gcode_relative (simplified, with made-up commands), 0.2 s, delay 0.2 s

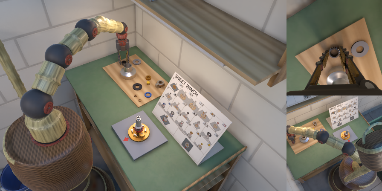R 650 509 35, 0 0 -100, 95 -33 0, 39. Base. Camera 128 -777 1104, 33 61 -72, 88 -47 0

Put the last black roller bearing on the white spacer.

G91 G1 X-0.1 Y-2.0 Z27.3 A0.0 B0.0 C0.0 S30.7
